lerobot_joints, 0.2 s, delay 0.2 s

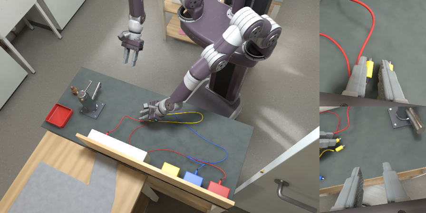R joints 28 30 6 138 131 36 8, 434 -277 186, 62 17 -76, 25 -97 -1, 34. L joints -19 47 70 24 94 25 59, 570 -85 36, 42 -59 -69, -81 -59 1, 23. Torso joints 803. Base. Camera 828 396 1163, -28 -36 -89, -66 75 -9
{"right_j1.pos": 28.1, "right_j2.pos": 29.8, "right_j3.pos": 5.6, "right_j4.pos": 138.2, "right_j5.pos": 131.1, "right_j6.pos": 35.7, "right_j7.pos": 7.9, "right_grip.pos": 36, "left_j1.pos": -18.8, "left_j2.pos": 47.2, "left_j3.pos": 70.0, "left_j4.pos": 24.2, "left_j5.pos": 94.4, "left_j6.pos": 25.1, "left_j7.pos": 59.4, "left_grip.pos": 24, "t1.pos": 802.6, "forward.pos": 0.0, "left.pos": 0.0, "turn_left.pos": 0.0}

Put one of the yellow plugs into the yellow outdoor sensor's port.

{"right_j1.pos": 28.1, "right_j2.pos": 29.8, "right_j3.pos": 5.6, "right_j4.pos": 138.2, "right_j5.pos": 131.1, "right_j6.pos": 35.7, "right_j7.pos": 8.0, "right_grip.pos": 36, "left_j1.pos": -18.5, "left_j2.pos": 50.0, "left_j3.pos": 68.9, "left_j4.pos": 22.7, "left_j5.pos": 94.7, "left_j6.pos": 25.3, "left_j7.pos": 58.8, "left_grip.pos": 24, "t1.pos": 802.5, "forward.pos": -0.1, "left.pos": 0.0, "turn_left.pos": 0.0}
